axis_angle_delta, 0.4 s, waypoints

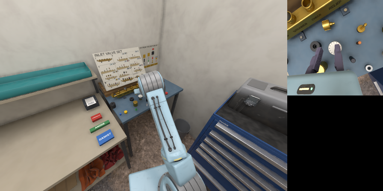R 753 21 915, 67 6 -74, 10 -100 1, 33. Head -13 38. Camera 24 165 1460, 76 -18 -62, -23 -97 0

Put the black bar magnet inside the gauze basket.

position: -4.7 -6.1 -2.1; rotation: -0.05 0.96 0.26 6.2
head: 0.0 -0.2
